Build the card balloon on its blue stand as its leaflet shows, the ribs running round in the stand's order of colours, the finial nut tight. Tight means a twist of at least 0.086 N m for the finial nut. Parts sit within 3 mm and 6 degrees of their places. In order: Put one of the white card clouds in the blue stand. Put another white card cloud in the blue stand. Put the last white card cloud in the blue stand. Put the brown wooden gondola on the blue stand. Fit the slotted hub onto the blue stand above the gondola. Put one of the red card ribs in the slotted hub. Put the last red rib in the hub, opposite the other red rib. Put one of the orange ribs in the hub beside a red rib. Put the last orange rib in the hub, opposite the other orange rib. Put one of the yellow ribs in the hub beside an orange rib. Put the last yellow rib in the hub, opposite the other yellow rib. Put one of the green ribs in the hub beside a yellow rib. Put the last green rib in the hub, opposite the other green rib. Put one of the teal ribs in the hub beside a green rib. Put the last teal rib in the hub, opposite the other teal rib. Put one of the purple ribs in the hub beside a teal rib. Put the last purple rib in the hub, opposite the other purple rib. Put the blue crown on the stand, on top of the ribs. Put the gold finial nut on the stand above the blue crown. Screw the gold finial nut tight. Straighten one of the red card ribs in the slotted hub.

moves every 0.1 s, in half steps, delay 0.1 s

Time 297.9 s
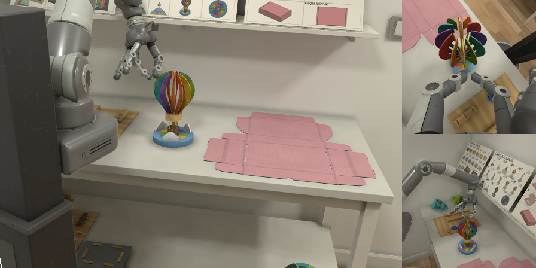C524 R462611622532585458426495433007t500484675i530624656m500514678r470625657e428512562

R506460475497564499500e513510509
R509464473497564499500
R511468472494564499500
R516472469496566500500
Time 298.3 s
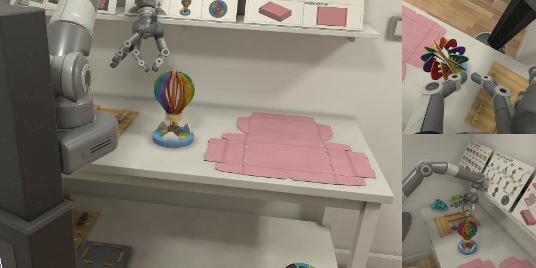C524 R462603617510584447403496475007t500484675i530624656m500514678r470625657e431513563

R522480467496566500500
R526484467496564500500
R529488467497564502500
R531492466497566502500
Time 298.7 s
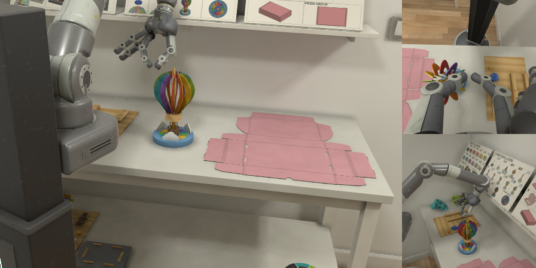C524 R466598610483583447403496525007t500484675i530624656m500514678r470625657e438513561

R533494463497566502500
R533496463498564504500e526484477
R534500464498564504500e520484476
R534500464499564503500e520482471
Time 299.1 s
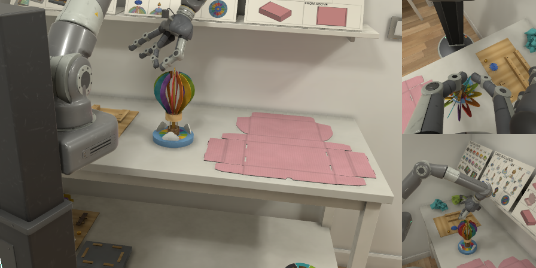C524 R473597602457581460428495569007t500484675i530624656m500514678r470625657e446509556

R533500463499566503500e515478467
R533500463499566503500e510476468
R533504465499564503500e507476470
R531508466499564503500e502478470
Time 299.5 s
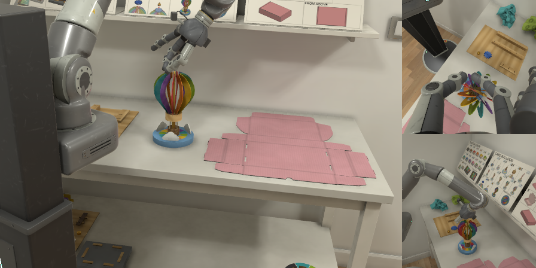C524 R480598595441580486471495595007t500484675i530624656m500514678r470625657e449505549

R529510467499564503500e497480473
R529514470502564503500e494480475
R526520474501564502500e491482478
R524526478501564502500e487484482
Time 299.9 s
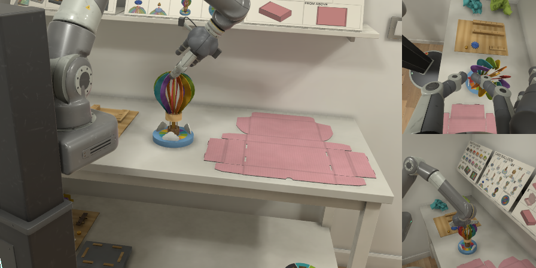C524 R487601589439578517520495598007t500484675i530624656m500514678r470625657e449501544

R522532482501564502500e483486487
R519536486501564502500e480488491
R517538489501562502500e477490493
R515538490503562501500e472492496
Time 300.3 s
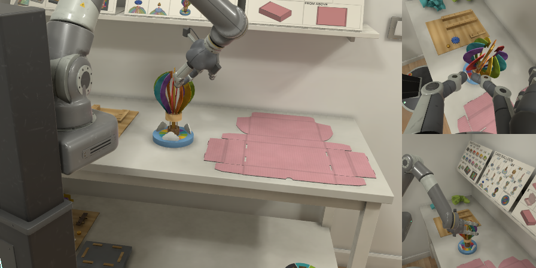C524 R492608586453576544565496576007t500484675i530624656m500514678r470625657e446498541

R513536494502556499500
R508532497502546499500
R502526506500534500500
R495520518500520500500
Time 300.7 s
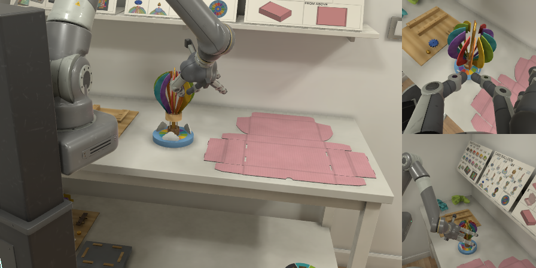C524 R495615585473575560589496545007t500484675i530624656m500514678r470625657e441497541

R489516524499510498500
R487512525
R489508521
R492504514502500499500
